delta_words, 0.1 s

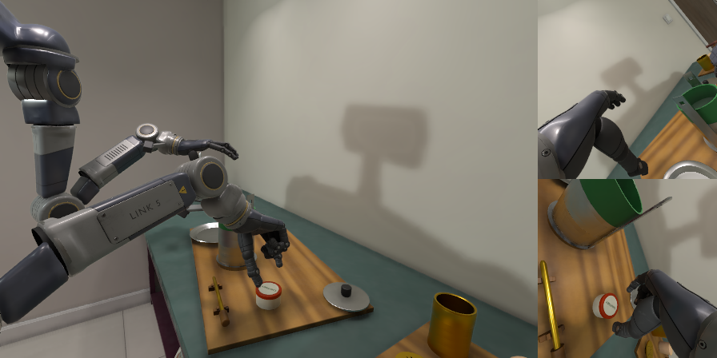R 7 274 477, 32 93 -18, 53 -2 85, 42, tips 15 8 125, 16 86 125, 6 43 74, -10 40 66, -21 39 60. L -153 121 792, 63 78 4, -78 62 8, 96, tips 15 18 119, 21 -112 120, 4 -113 122, -13 -113 118, -28 -110 98. Base. Camera 360, 0 18 98, 100 -2 0

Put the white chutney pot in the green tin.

R down 2 away 2 tipaway 0 open 1t500500500i500500500m500500500r500500500l501500500 L left 32 down 15 away 20 cw 6 tipright 6t500500500r500500500l500500500 B500500500
